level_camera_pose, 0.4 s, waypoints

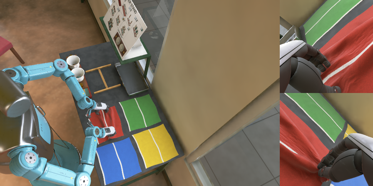R -57 1459 501, 1 100 0, 92 -1 39, 0, tips 13 42 124, 21 51 125, 4 54 124. L -125 1484 677, 0 100 0, -92 0 -39, 46, tips 15 -17 124, 21 -78 125, 4 -77 125. Base. Camera 1500, 9 86 50, 99 -10 0
R486865375501600500592499539000t500500500i500500500m500500500 L469871419500600500408500461046t500500500i500500500m500500500 B500500500

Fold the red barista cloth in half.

Rt506531484i498479490m501493496 L469872419500600500408500461044t500498501i500503501m500502500
